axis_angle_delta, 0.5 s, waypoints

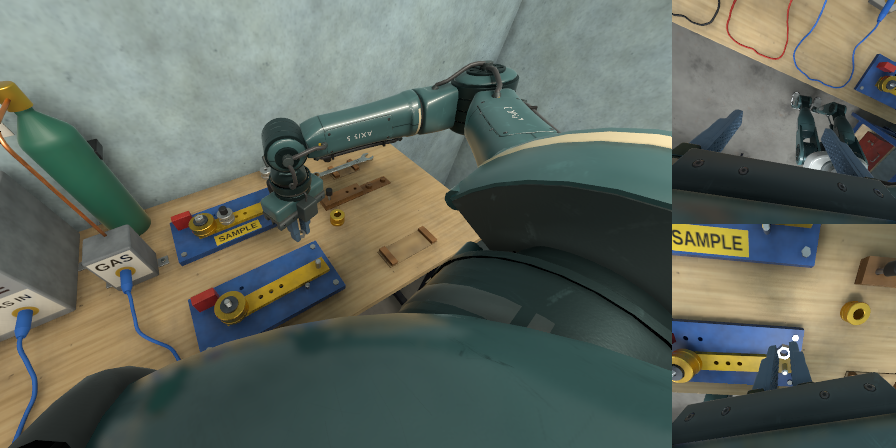R 391 -215 85, 0 -1 -100, 13 -99 1, 16. L 259 327 325, 0 0 -100, 0 -100 0, 110. Base. Head -41 50. Camera 87 -50 512, 49 -42 -77, -66 -76 0

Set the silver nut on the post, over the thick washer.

right position: -2.1 12.2 0.7; rotation: 0.05 0.00 1.00 6.6; gripper: 0.0
left position: 0.0 0.0 0.0
base: 0.0 0.0 0.0
